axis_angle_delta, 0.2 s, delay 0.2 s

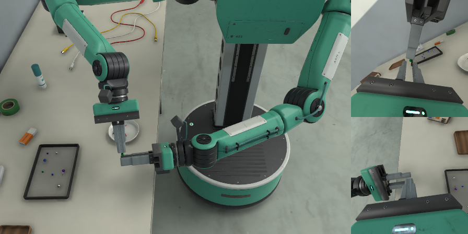R 556 -420 124, 63 11 -77, 18 -98 0, 0. L 574 -411 95, 16 -99 0, -76 -12 -64, 18. Camera 1078 -269 830, -67 -1 -75, -2 100 0

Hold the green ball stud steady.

right position: 0.1 0.0 -0.2
left position: 0.0 0.0 0.0
